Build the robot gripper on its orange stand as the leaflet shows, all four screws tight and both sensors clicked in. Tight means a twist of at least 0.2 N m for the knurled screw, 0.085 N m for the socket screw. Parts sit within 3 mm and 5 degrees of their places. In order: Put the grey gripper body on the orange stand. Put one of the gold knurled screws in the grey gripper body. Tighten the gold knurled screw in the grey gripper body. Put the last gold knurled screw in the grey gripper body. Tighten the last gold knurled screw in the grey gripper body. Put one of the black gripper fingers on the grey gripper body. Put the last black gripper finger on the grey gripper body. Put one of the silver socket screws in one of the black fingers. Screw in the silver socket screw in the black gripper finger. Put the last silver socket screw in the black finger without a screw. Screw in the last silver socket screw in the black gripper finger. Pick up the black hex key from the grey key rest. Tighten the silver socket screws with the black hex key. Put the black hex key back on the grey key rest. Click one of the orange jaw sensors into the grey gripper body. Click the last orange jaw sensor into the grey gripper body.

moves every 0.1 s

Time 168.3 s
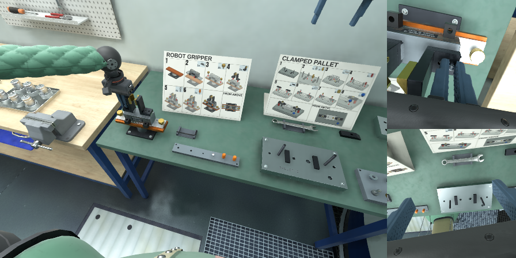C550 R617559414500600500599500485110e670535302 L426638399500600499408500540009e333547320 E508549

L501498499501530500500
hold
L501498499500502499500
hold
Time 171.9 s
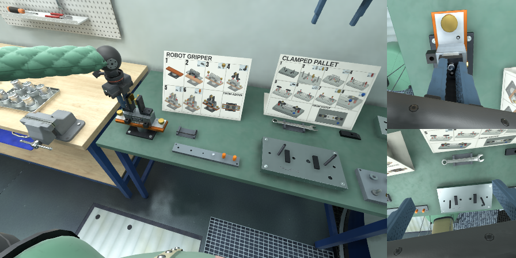C550 R617559413500600500599500485110e670536302 L426637399500600500545500589014e332549320 E508549

L501498499500447500500e505502507
L500499498500452500500
L500498498500469500500
L500499498500489500500
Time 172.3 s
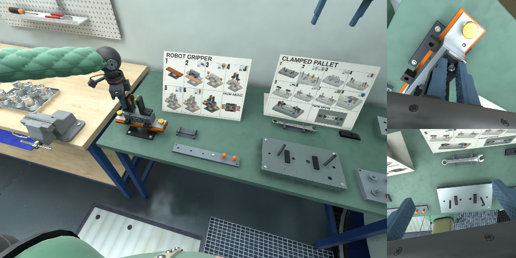C550 R617560413500600500599500485110e670536302 L425638399500600499480501598014e332551319 E508549

L501498499
L501498499501500500486
hold
L501498499500501500500
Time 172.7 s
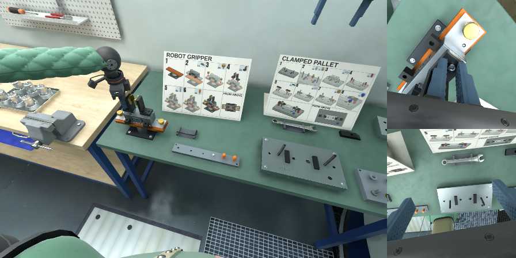C550 R617560414500600500599500485110e670536302 L426638399500600500478500598014e331551319 E508549

hold
hold
L500499499
hold
